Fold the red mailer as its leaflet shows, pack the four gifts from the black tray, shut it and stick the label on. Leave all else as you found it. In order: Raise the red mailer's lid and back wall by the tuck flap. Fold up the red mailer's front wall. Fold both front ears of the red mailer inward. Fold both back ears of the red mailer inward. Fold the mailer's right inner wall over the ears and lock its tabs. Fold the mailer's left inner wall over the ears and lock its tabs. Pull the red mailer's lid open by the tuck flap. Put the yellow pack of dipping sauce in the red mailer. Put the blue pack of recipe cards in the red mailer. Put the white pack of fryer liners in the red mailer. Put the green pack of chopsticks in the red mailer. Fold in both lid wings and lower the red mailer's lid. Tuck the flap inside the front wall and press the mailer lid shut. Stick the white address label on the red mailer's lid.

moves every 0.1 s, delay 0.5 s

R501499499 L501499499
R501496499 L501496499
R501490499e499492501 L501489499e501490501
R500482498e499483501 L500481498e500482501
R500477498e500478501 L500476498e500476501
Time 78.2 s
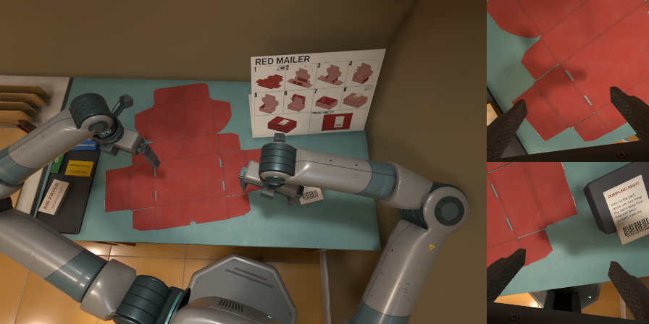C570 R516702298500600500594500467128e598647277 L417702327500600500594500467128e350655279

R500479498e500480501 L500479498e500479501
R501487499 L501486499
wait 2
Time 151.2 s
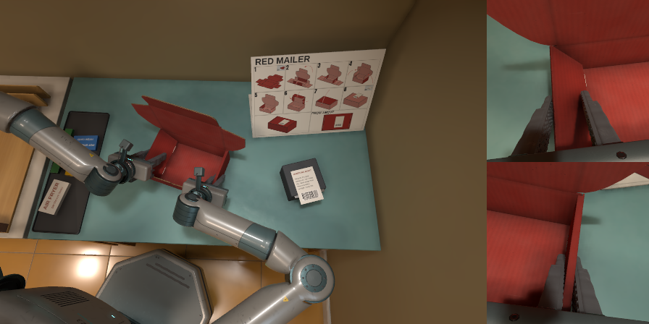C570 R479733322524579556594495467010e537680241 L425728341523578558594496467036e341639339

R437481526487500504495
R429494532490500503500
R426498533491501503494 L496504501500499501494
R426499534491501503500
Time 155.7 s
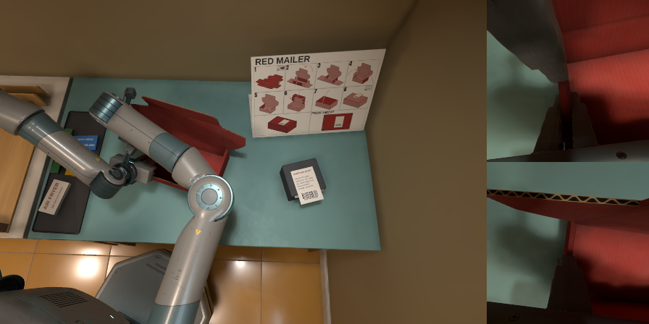C570 R422718346509599509594495467000e481660285 L421734342518578559594503466010e345642340

R524454474507541507500e529460471
R525454474506541507510
R527453478506541507500
R529451482505542508510
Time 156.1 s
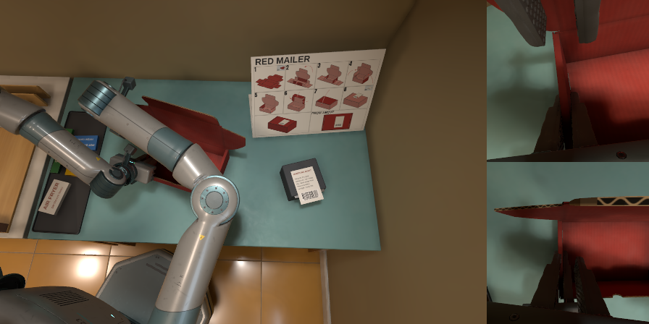C570 R426700342507599512586500449021e484651282 L421735342518579559594503466010e345642340

R533449489504542508500
R536447496503541508509e509468474
R540447506503540508500e502469478
R543451516502538507508e495470482
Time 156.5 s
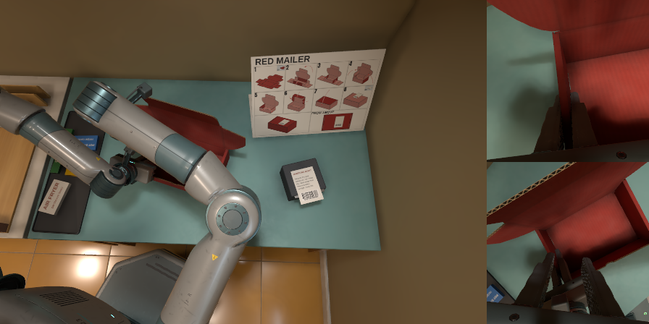C570 R435681333506598518545513412042e496634270 L421735342518579559594503466010e344642340

R542469531502528505500e489485497
R537491543501517503500e484500511
R527518541
R517537531500502500486
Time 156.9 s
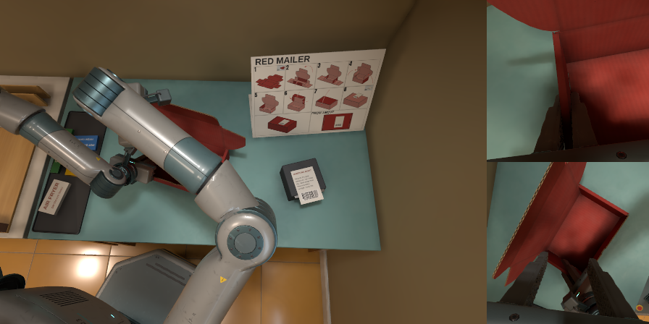C570 R446665330506598519501519402061e500626263 L421735342518579559594503467010e344642340

R509547519
R504548512501499499460
R502534506501500499465
R500517502
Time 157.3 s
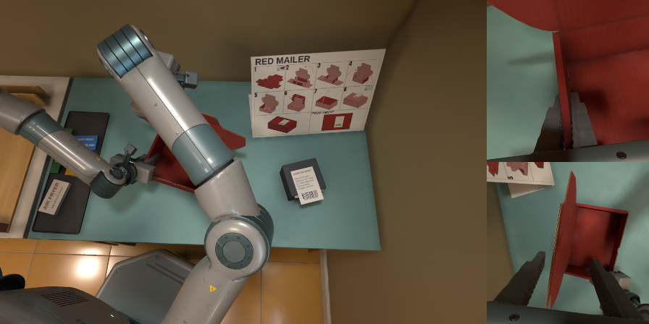C570 R460656341506598519469520407069e497619259 L421735342518578559594503467010e344642340

hold
R500500499500500500480
hold
R501500500501500500500
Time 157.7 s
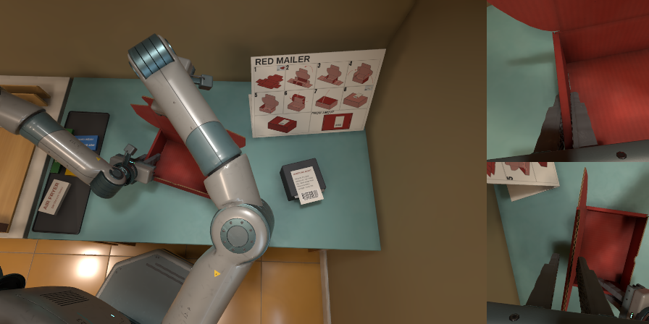C570 R463672349506598519468520407020e499628265 L421735342518578559594503467010e344642340

R502500505506500498500
R505501512513500496500
R508504521521500493500
R511507528528500491500
